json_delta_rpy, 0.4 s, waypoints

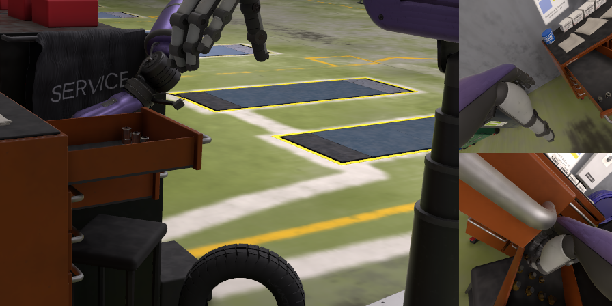R 626 -664 48, 16 -4 -99, 97 -16 17, 18, tips 26 60 217, 42 106 219, 11 102 218, -17 71 103, -38 71 94. L 651 -124 463, 0 0 -100, -100 0 0, 168, tips 26 18 216, 37 -182 218, 7 -183 219, -22 -184 213, -49 -181 180. Camera 1556 997 693, -62 -74 -28, -78 63 5

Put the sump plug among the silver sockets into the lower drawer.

{"right": {"position": {"x": -8.3, "y": 0.5, "z": 87.0}, "rotation": {"roll": 0.1, "pitch": 0.3, "yaw": 0.1}, "grip": 0.21, "thumb": {"thumb_x": 0.0, "thumb_y": -9.0, "thumb_z": 0.0}, "index": {"index_x": -1.0, "index_y": 6.5, "index_z": 0.0}, "middle": {"middle_x": 0.0, "middle_y": 11.0, "middle_z": 1.0}, "ring": {"ring_x": 0.2, "ring_y": -0.4, "ring_z": 7.8}, "little": {"little_x": 1.0, "little_y": -1.1, "little_z": 8.0}}, "left": {"position": {"x": -0.4, "y": 0.1, "z": -0.2}, "rotation": {"roll": 0.0, "pitch": -0.1, "yaw": 0.0}}}
